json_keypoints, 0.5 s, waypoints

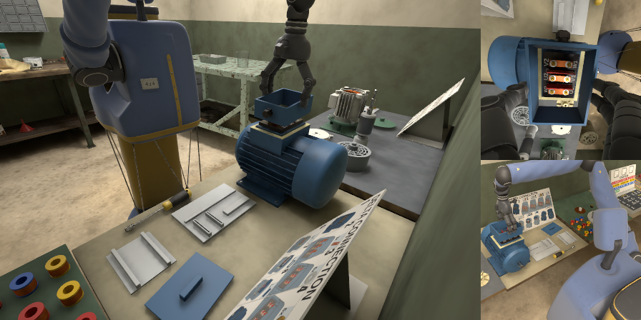R 676 179 330, -5 -1 -100, -99 -14 5, 111, tips 0 -68 177, 15 65 178, -15 65 178. Camera 1154 -418 534, -65 57 -51, 65 76 2
{"arm": {"points": [681.8, 180.1, 450.3, 740.5, 188.1, 327.1, 611.2, 170.4, 333.7], "thumb": [0.0, -68.1, 176.7], "index": [15.2, 65.1, 178.1], "middle": [-15.2, 65.1, 178.2]}}

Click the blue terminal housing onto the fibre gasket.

{"arm": {"points": [681.0, 179.1, 415.8, 732.6, 186.7, 293.2, 618.0, 170.7, 298.7], "thumb": [0.0, -18.2, 169.9], "index": [15.2, 25.6, 174.7], "middle": [-15.2, 25.6, 174.4]}}
